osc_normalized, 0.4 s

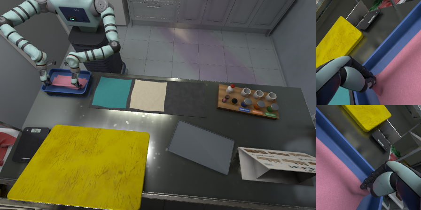R 603 -123 43, 0 0 -100, 100 0 0, 0, tips 10 44 99, 17 35 102, 3 50 104. L 603 89 43, 0 1 -100, -100 0 0, 0, tips 15 -38 102, 18 -42 105, 4 -35 104. Base. Camera 1201 715 1055, -44 -3 -90, -9 100 1

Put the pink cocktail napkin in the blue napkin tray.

[0.027, -0.001, -0.026, 0.000, 0.000, 0.000, 1.00, 0.000, 0.000, 0.000, 0.000, 0.000, 0.000, 0.000, 0.000, 0.000, 0.032, 0.000, -0.029, 0.000, 0.000, 0.000, 1.00, 0.000, 0.000, 0.000, 0.000, 0.000, 0.000, 0.000, 0.000, 0.000, 0.000, 0.000, 0.000]
